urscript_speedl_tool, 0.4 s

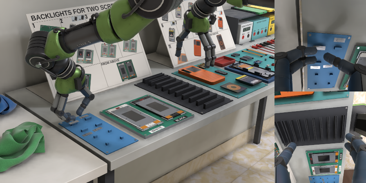R 193 427 1293, 0 100 0, 68 0 -73, 115, tips 0 -66 146, 12 65 147, -12 65 147. L -162 538 1063, 7 100 7, 73 -9 68, 13, tips 0 15 130, 12 -15 131, -12 -14 131. Base. Camera 1366, 1 39 92, 100 -3 0

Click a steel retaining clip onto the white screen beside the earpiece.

speedl(in_tool([0.000, 0.000, 0.000, 0.00, 0.00, 0.00]), a=5) # right
rq_move(22) # right
set_thumb([0.000, 0.000, 0.000]) # right
set_index([0.000, 0.000, 0.000]) # right
set_middle([0.000, 0.000, 0.000]) # right
speedl(in_tool([-0.001, -0.001, 0.006, 0.00, 0.00, 0.00]), a=5) # left
rq_move(229) # left
set_thumb([0.000, 0.000, 0.000]) # left
set_index([0.000, 0.000, 0.000]) # left
set_middle([0.000, 0.000, 0.000]) # left
set_base([0.000, 0.000, 0.000])
